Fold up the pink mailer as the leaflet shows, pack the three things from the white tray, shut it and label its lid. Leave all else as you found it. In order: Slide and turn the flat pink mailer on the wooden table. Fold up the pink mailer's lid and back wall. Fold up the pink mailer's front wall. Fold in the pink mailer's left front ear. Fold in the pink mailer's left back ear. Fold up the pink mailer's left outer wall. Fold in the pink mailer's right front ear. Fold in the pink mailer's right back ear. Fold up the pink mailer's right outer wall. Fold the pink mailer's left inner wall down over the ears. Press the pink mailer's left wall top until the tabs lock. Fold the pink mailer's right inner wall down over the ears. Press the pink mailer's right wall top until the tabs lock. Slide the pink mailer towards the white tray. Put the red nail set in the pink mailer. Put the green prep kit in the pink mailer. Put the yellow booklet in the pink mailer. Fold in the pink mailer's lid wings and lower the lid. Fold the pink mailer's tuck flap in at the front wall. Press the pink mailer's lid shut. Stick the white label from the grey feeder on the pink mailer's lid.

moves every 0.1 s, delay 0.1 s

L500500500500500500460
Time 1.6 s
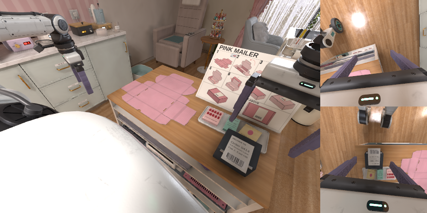C544 R564571298500600500433500574128e594516230 L406594383500600500433500574128e392517310 E548544

L513498495501503498460
L534495487502507494460
L547493482503509491500
L549493481502510491500
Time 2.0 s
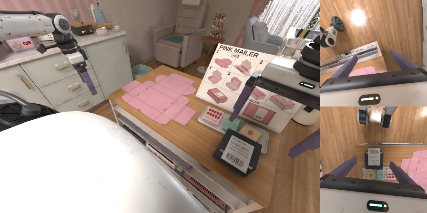C544 R564571298500600500433500574128e594516230 L419592378507600503439502580114e390516306 E548544

L549493481502511491460
L550493481503511490460
L550493481503510490477
L549493481502510491500
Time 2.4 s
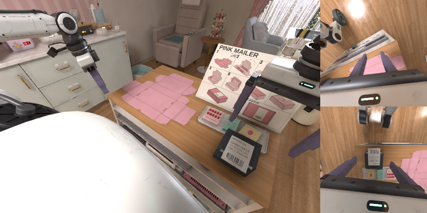C544 R564571298500600500433500574128e594516230 L441589370521598505454505588050e388517302 E548544

L549493481502510491500
L549493481502511490500
L549492480502511490500
L549492480503510491500
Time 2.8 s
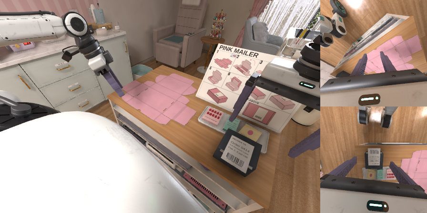C544 R564571298500600500433500574128e594516230 L463586361535594504470507595050e388519303 E548544

L549492480503510491500
L549492481502510490500
L549492481502511490500
L549492480503511491500
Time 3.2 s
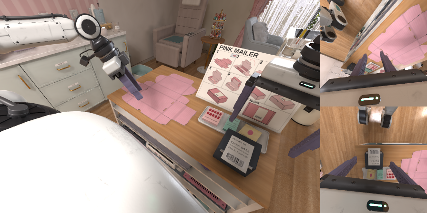C544 R564571298500600500433500574128e594516230 L485582353548588501486506599050e390523309 E548544

L549492480503510491500
L548492480503510490500
L548492480503510490500
L548492480502510491500
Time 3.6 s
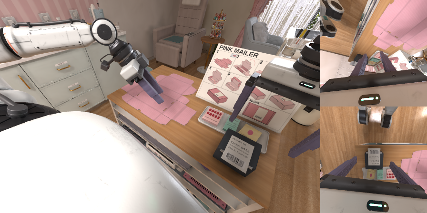C544 R564571298500600500433500574128e594516230 L506579344560580497503502600050e396529319 E548544

L535494485501508494500
L515497493501503497500
hold
hold
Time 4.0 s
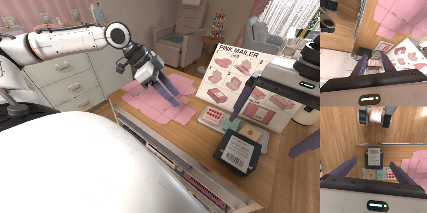C544 R564571298500600500433500574128e594516230 L516577339564577494509500600050e400532325 E548544

hold
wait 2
R498500500500500501500
R494501501501501503500
R489502503502503506500
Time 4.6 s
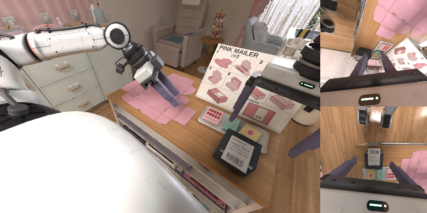C544 R563571298499600500433499574128e594516230 L516577340564577494509500600050e400532324 E548544

R484503504502504510500e504505497
R479503504503506513500e506505495
R474501505503508516500e507508495
R468498506503509519500e508511494
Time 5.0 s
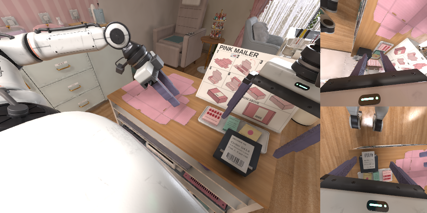C544 R555572299483598505440485579128e597519228 L516577340564577494509500600050e400532324 E548544

R464494507503511522500e509512493
R462488508502513525500e510514491
R462481509501516529500e511516490
R463474510499518532500e512519488
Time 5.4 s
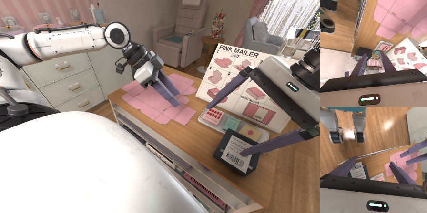C544 R539568303451586515465465587128e601525224 L516577340564577494509500600050e400532324 E548544

R466466512497519535500e512521486
R472458514495521537500e511521486
R482451515492522540500e511523484
R494446517489523543500e511524481
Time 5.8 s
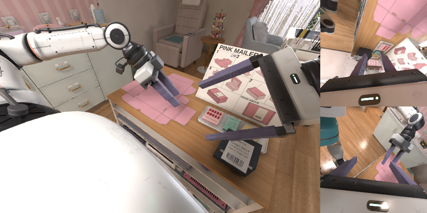C544 R525551308420552531514465593128e606534218 L516577340564577494509500600050e400532324 E548544

R508444520486524545500e510524480
R523445521483524547500e509523479
R538451522481523549500e508524477
R554460523479523551500
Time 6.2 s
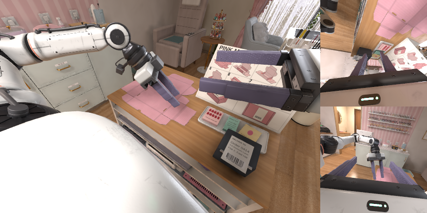C544 R531527317417503556556514582128e610543208 L515577340564577494509500600050e400532324 E548544

R567472521477522552500
R577489518476521553500
R584507514475521554500
R586527508474521555500
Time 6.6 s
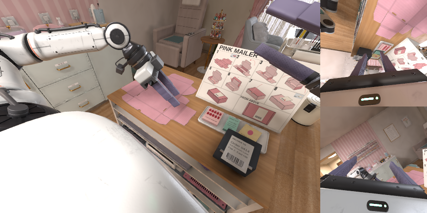C544 R562518326453475585538581545128e612553196 L516577340564577494509500600050e400532324 E548544

R583545500474521555500
R576557491474521554500e498518472
R565558481475519551500e498513472
R548546474479516545500e499505475
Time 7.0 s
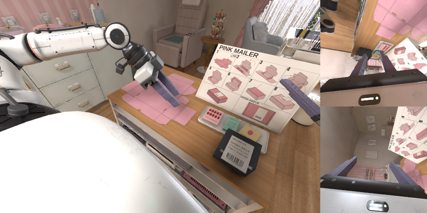C544 R597539324499494600466594505128e612560183 L516577340564577494509500600050e400532324 E548544

R530524473485512537500e500499480
R516504475490507529500e501494484
R508493475492504524500e501492487
R504493472491503522500e501492486
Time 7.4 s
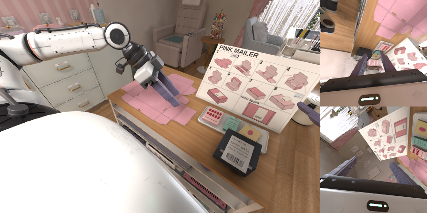C544 R609547312511518598423563497128e612559175 L516577340564577494509500600050e400532324 E548544

R504504465487504522500e500493483
R504517458483505520500e498495481
R503527453481506517500e497495479
R503531452480506514500e496497479
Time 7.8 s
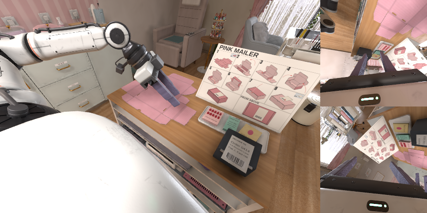C544 R611551295508542590406534493128e611556166 L516577340564577494509500600050e400532324 E548544

R501531452480506512500e496497482
R499528453481505510500e496496484
R497525454482504509500e496497486
R496521456483504508500e497496489
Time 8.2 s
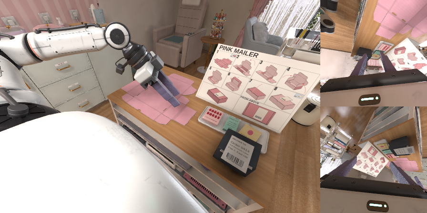C544 R611564274506567574401515494128e609555158 L516577340564577494509500600050e400532324 E548544

R495517459484504506500e497498489
R495513464486503505500e498497492
R495511468488502505500e498496493
R495509473490502504500e498498493
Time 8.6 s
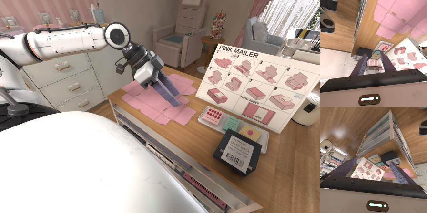C544 R609570256502582557400504497128e608553153 L516577340564577494509500600050e400532324 E548544

R496506478492501502500e498498495
R497505483494501502500e498499496
R498503489496501501500e499499497
R499502495
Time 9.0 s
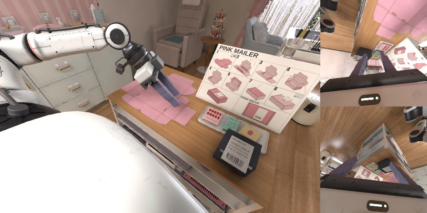C544 R607573247500588548400500499128e607553150 L516577340564577494509500600050e400532324 E548544

hold
hold
hold
E487501
E460503
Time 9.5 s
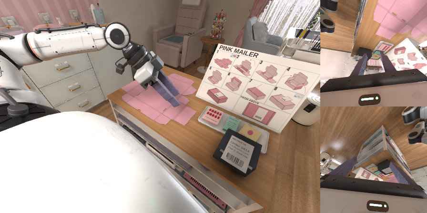C544 R607573247500588547400501499128e607553151 L515577340564577494509500600050e400532324 E548544

E426506
E396509
E376511
E371511
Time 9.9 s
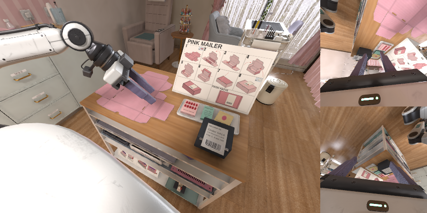C546 R595573281485588545406501466128e627552190 L479577339562577515476500597050e375531287 E529545

E382510
R500500500499500500500 E407508
E442505
hold
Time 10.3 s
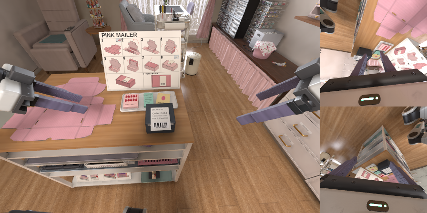C548 R560572320465588531433500426128e631551255 L430576316548577543433500574050e363531221 E501548

hold
hold
hold
hold
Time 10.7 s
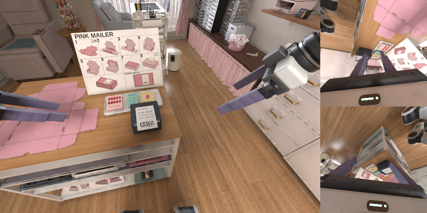C548 R554572324464588529438500422128e629551264 L425576312545577546429500570050e364531213 E497548

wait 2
B500500503
B500500508
B500500513
B500500519
B500500525
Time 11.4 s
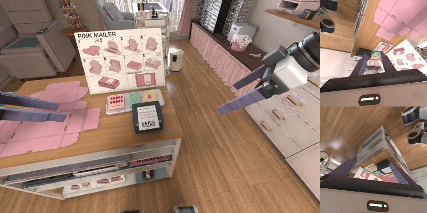C548 R555572324464588529438500422128e628551265 L425576312545577546429500570050e364531211 E497548

L499500500 B500500530
B500500536
B500500541
R499499501 B500500546
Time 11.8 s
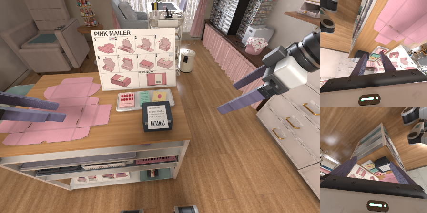C548 R554572324464589529438500422128e628551266 L424576312545577546429500570050e364530210 E497548

B500500550
B500500555
L500500499 B500500560
L499500499 B500500564
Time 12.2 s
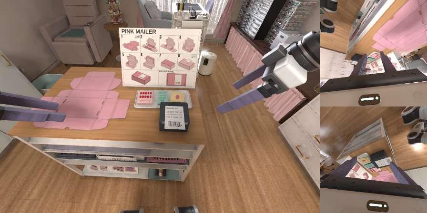C548 R554572324464589529438500422128e627551267 L424576312545577546429500570050e364530209 E497548

B500500567
B500500570
B500500573
R499500500 B500500575
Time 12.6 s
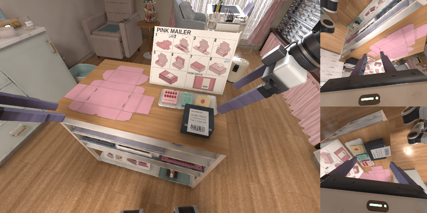C548 R554572324464589529438500422128e627551268 L424576311545577546429500570050e364530208 E497548

B500500577
B500500580
B500500582
B500500582
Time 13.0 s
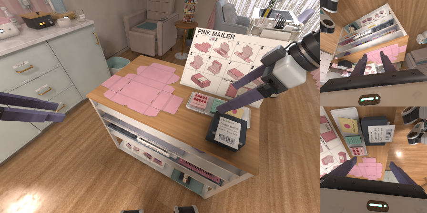C548 R554572324464589529438500422128e627552268 L424576311545577546428500570050e364530207 E497548

B500500583
B500500583
B500500583
B500500582
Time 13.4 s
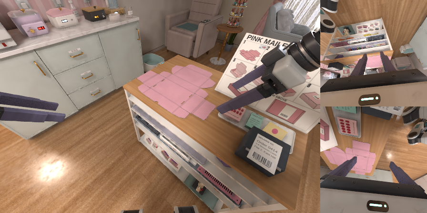C548 R554572324464589529438500422128e627552269 L424576311545577546428500570050e364530207 E497548

B500500582
B500500580
B500500578
B500500576
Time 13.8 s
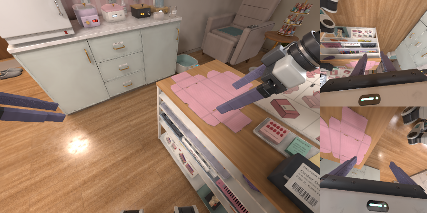C548 R554572324464589529438500422128e627552268 L424576311545577546429500570050e364530208 E497548

B500500574
B500500571
B500500568
B500500564
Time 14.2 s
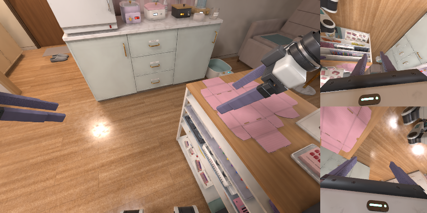C548 R554572324464589529438500422128e627552268 L424576311545577546429500570050e364530208 E497548

B500500560
R501500500 B500500556
B500500552
B500500547
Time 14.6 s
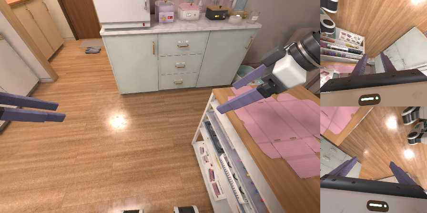C548 R554572324464589529438500422128e627551267 L424576311545577546429500570050e364530209 E497548

B500500542
L501500500 B500500536
B500500531
B500500526
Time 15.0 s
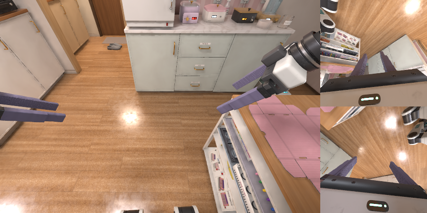C548 R554572324464589529438500422128e628551266 L424576311545577546429500570050e364530211 E497548

R501500499 L500500501 B500500521
B500500515
B500500509
L501500500
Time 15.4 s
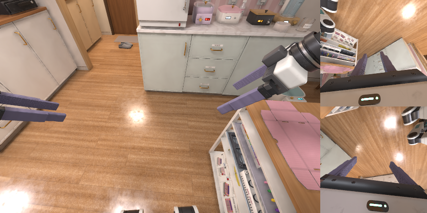C548 R555572324464589529438500422128e629551264 L425576312545577546429500570050e364530212 E497548

hold
L500500500
hold
hold
L500500500 B502500500
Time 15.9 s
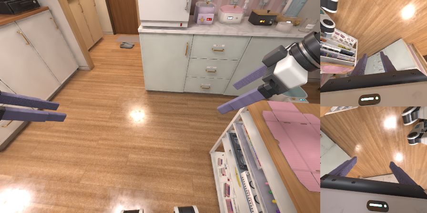C548 R555572324464588529438500422128e629551264 L425576312545577546429500570050e364531213 E497548

B507500500
B515500501
B524500502
B532500503
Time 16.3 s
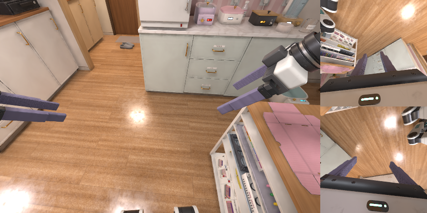C548 R555572324464588529438500422128e629551266 L425576312545577546428500570050e364531214 E497548

B539500503
B545500503
B550500503
B555500504
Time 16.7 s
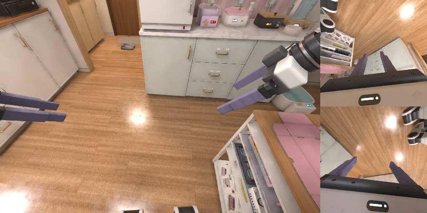C548 R555572324464588529438500422128e628551267 L425576312545577546428500570050e363531215 E497548

B560500504
B564501504
B566501504
B568500505
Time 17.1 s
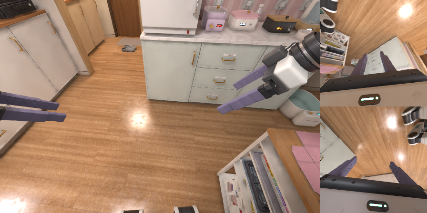C548 R555572324464588529438500422128e628551268 L425576312545577546429500570050e363531216 E497548

B569500505
B568500505
B567500505
B565500504
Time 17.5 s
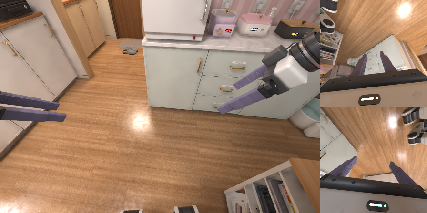C548 R555572324464589529438500422128e628551268 L425576312545577546429500570050e363531216 E497548

B562501504
B558501504
B554500504
B549500503
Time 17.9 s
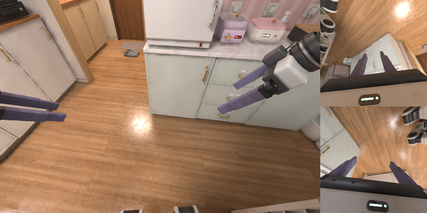C548 R555572324464589529438500422128e629551267 L425576312545577546429500570050e364531215 E497548

B542500503
B535500503
B528500502
B520500501
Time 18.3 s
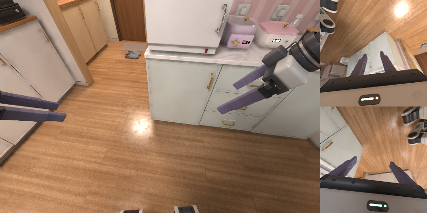C548 R555572324464589529438500422128e629551265 L425576312545577546429500570050e364531214 E497548

B512500501
hold
B501500497
B500500491
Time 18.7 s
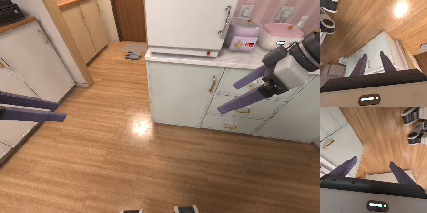C548 R555572324464589529438500422128e629551263 L425576312545577546429500570050e364531213 E497548

B500500486
B500500480
L501500500 B500500474
R501500500 B501500469
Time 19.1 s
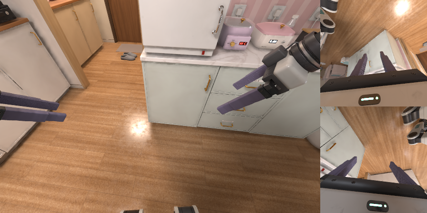C548 R555572324464588529438500422128e629551262 L425576312545577546429500570050e364531214 E497548

B501500464
B500500459
B500500454
B500500449
